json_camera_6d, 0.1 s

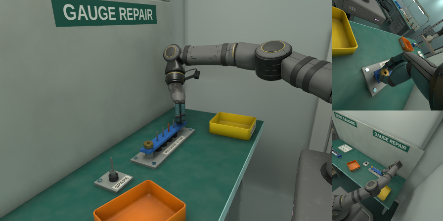R 45 27 763, 3 94 35, -3 35 -94, 17, tips 14 24 104, 20 54 106, 5 53 105. Base. Camera 1142, -3 -94 -35
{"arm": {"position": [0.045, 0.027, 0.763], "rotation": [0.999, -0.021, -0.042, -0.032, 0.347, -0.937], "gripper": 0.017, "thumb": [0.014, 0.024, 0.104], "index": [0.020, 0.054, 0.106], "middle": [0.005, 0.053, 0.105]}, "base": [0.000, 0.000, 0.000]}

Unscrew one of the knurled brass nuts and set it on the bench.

{"arm": {"position": [0.046, 0.027, 0.762], "rotation": [0.987, 0.021, -0.156, -0.154, 0.347, -0.925], "gripper": 0.017, "thumb": [0.015, 0.023, 0.104], "index": [0.019, 0.055, 0.106], "middle": [0.005, 0.054, 0.105]}, "base": [0.000, 0.000, 0.000]}
